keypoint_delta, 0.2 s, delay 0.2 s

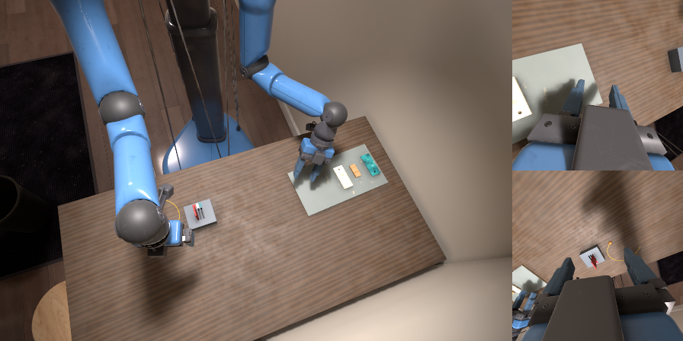R -171 715 101, 0 100 0, -100 0 -4, 94. L 208 859 338, -23 83 -50, -97 -19 12, 48. Base. Camera 951, 5 92 38, 100 -6 0

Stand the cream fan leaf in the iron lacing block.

R500500500 L576501513560535517559518569 B500500500
